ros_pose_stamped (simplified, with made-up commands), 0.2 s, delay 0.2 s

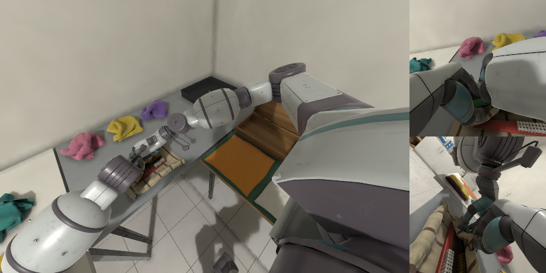R 635 -88 867, 39 38 -84, 4 90 43, 0, tips 21 47 154, 30 63 155, 6 59 154. L 629 -31 836, 13 -23 -96, -89 -46 -1, 32, tips 21 -32 153, 30 -84 155, 5 -84 155. Base. Head -45 48. Camera 186 -56 1407, 47 -47 -74, -71 -71 0
right_pose: {position: {x: 0.6353, y: -0.0879, z: 0.8673}, orientation: {x: 0.061, y: 0.957, z: 0.211, w: 0.192}}
right_gripper: {position: 0.0000}
right_thumb: {thumb_x: 0.0208, thumb_y: 0.0466, thumb_z: 0.1539}
right_index: {index_x: 0.0301, index_y: 0.0628, index_z: 0.1550}
right_middle: {middle_x: 0.0064, middle_y: 0.0594, middle_z: 0.1540}
left_pose: {position: {x: 0.6290, y: -0.0308, z: 0.8362}, orientation: {x: 0.846, y: -0.516, z: 0.119, w: 0.066}}
left_gripper: {position: 0.0318}
left_thumb: {thumb_x: 0.0213, thumb_y: -0.0320, thumb_z: 0.1529}
left_index: {index_x: 0.0300, index_y: -0.0839, index_z: 0.1547}
left_middle: {middle_x: 0.0055, middle_y: -0.0843, middle_z: 0.1548}
base: {forward: 0.0000, left: 0.0000, turn_left: 0.000}
head: {pan: -0.784, tilt: 0.839}

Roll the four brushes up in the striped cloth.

right_pose: {position: {x: 0.6353, y: -0.0878, z: 0.8673}, orientation: {x: 0.061, y: 0.957, z: 0.211, w: 0.192}}
right_thumb: {thumb_x: 0.0238, thumb_y: 0.0686, thumb_z: 0.1460}
right_index: {index_x: 0.0289, index_y: 0.0481, index_z: 0.1493}
right_middle: {middle_x: 0.0067, middle_y: 0.0544, middle_z: 0.1514}
left_pose: {position: {x: 0.6290, y: -0.0307, z: 0.8360}, orientation: {x: 0.846, y: -0.516, z: 0.119, w: 0.066}}
left_gripper: {position: 0.0279}
left_thumb: {thumb_x: 0.0213, thumb_y: -0.0344, thumb_z: 0.1529}
left_index: {index_x: 0.0300, index_y: -0.0804, index_z: 0.1547}
left_middle: {middle_x: 0.0054, middle_y: -0.0817, middle_z: 0.1539}
base: {forward: -0.0001, left: 0.0000, turn_left: 0.000}
